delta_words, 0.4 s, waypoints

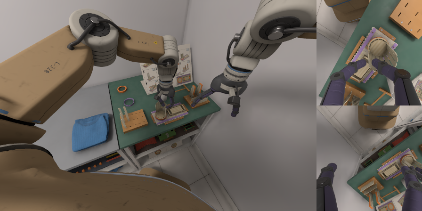R 210 320 250, 0 100 0, -95 0 32, 126, tips 0 -74 146, 0 74 147. L 39 454 379, 4 100 -2, -85 4 52, 10, tips 0 13 146, 0 -14 147. Base. Head 19 50. Camera 587, 0 77 64, 100 0 0

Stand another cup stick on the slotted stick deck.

R right 0 tipaway 0i500500500 L left 67 up 27 near 11 tipaway 1 cw 14 tipleft 1 open 3t500503500i500499500 B500500500 E500500
